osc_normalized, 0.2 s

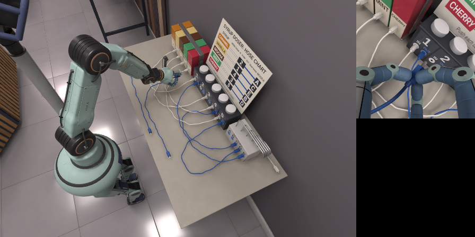R 561 237 179, 75 22 -63, 29 -96 0, 10, tips 0 -15 132, 8 4 130, -12 9 133. Base. Camera 247 -498 1086, 19 45 -87, 92 -40 -1

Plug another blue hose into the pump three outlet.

[0.091, -0.243, -0.028, 0.130, -0.005, -0.014, 1.00, 0.000, 0.000, 0.000, 0.000, 0.000, 0.000, 0.000, 0.000, 0.000, 0.000, 0.000, 0.000]
